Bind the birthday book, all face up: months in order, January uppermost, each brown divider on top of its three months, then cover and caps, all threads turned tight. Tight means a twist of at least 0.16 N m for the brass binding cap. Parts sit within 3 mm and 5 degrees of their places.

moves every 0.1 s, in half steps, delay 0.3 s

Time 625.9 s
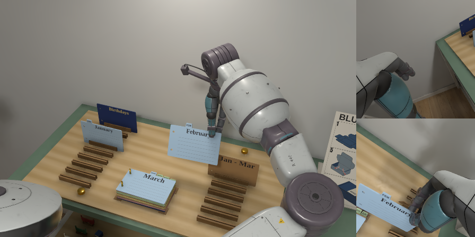C537 R528690482488588454536547581000t521548653i534566654m508567653e572660383 L325688499500600499478499402119t521513652i530370654m506370654e261708410

R440520487460502509500
R440520487461502511500e463504554
R445526489459504512500e460486544
R450532491461504511500e455470542
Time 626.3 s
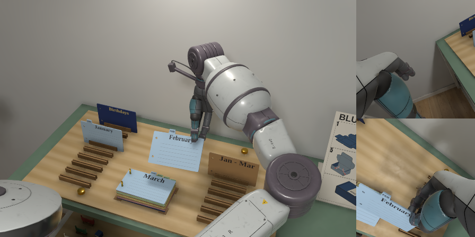C537 R515693478481571432534570563000t521548653i534566654m508567653e564658395 L325688499500600499478499402119t521513652i530370654m506370654e261708410

R459540496461504511500e452466539
R467548499461504511500e450472540
R473554503463504510500e445476544
R475556502463504510500e437478550
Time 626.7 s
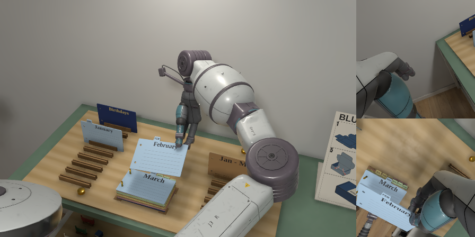C537 R503698475474547415528587539000t521548653i534566654m508567653e556656405 L325688499500600499479499402119t521513652i530370654m506370654e261708410

R475554502465504509500e428474550
R477550502469504509500t501512496e426478550
R486546502479502507500e447496539
R494544501488500503500e476516524
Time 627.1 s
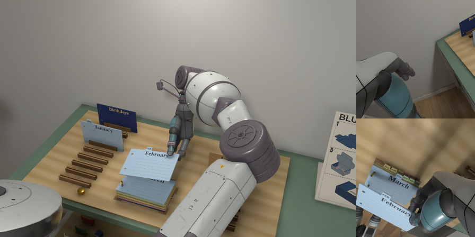C537 R497709475469518407522597512000t521548653i534566654m508567653e544651415 L325688499500600499478499402119t521513652i530370654m506370654e261708410

R500530500e498520510
R502514499e507514501
hold
hold
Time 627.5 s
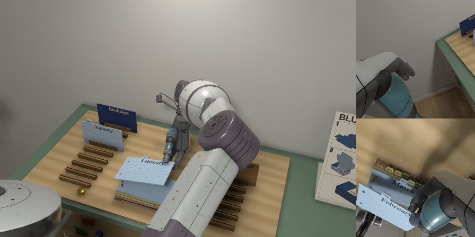C537 R494718475468503405518598497000t521548653i534566654m508567653e533650423 L325688499500600499478499402119t521513652i530370654m506370654e261708410

hold
hold
R501512497498504496500
R502520495495506494500
